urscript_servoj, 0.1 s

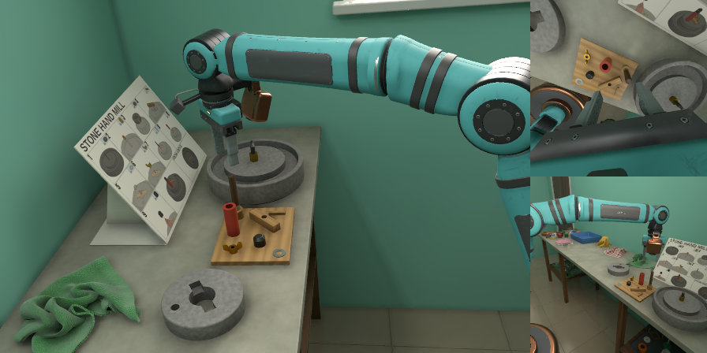R joints 10 17 74 0 89 118, 823 -129 200, 0 -1 -100, 79 -61 0, 60. Camera 305 755 736, 38 -77 -51, -92 -38 -10
servoj([0.1659, 0.3021, 1.2899, -0.0072, 1.5449, 2.0599])
rq_move(117)

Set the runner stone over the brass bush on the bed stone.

servoj([0.0581, 0.2510, 1.4065, -0.0036, 1.4779, 2.1848])
